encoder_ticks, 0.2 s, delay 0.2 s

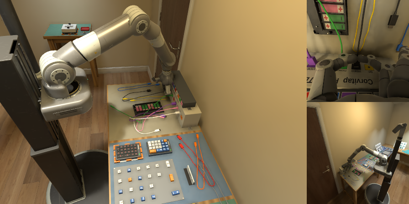R joints -8 62 11 82 -27 38 -65, 683 172 868, 8 3 -100, 14 99 4, 0, tips 0 -13 158, 30 118 163, 0 8 160, -30 118 162. Torso joints 900. Base. Camera 150 -727 1716, 33 66 -68, 92 -39 7
1962,2756,2177,2979,1738,2484,1308,0,0,-13,158,30,118,163,0,8,160,-30,118,162,900,0,0,2048

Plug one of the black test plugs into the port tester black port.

1968,2771,2181,2942,1730,2500,1282,0,0,-9,155,30,117,163,0,0,156,-30,116,164,900,0,0,2048
